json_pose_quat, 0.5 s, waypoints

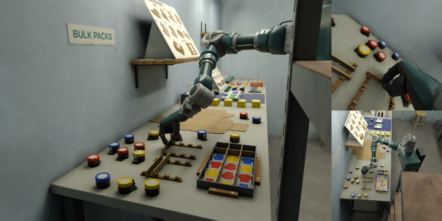R 521 -135 28, 9 -2 -100, 96 -26 9, 0, tips 15 41 123, 23 52 125, 5 53 124, -10 40 63, -21 39 56. Base. Camera 427 739 367, 11 -97 -23, -99 -11 -3
{"arm": {"position": [0.521, -0.135, 0.028], "rotation": [0.034, 0.795, 0.605, 0.031], "gripper": 0.000, "thumb": [0.015, 0.041, 0.123], "index": [0.023, 0.052, 0.125], "middle": [0.005, 0.053, 0.124], "ring": [-0.010, 0.040, 0.063], "little": [-0.021, 0.039, 0.056]}, "base": [0.000, 0.000, 0.000]}

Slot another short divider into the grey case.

{"arm": {"position": [0.495, -0.122, 0.074], "rotation": [0.035, 0.847, 0.529, 0.029], "thumb": [0.021, 0.077, 0.101], "index": [0.019, 0.033, 0.115], "middle": [0.005, 0.035, 0.113], "ring": [-0.010, 0.041, 0.057], "little": [-0.021, 0.040, 0.052]}}
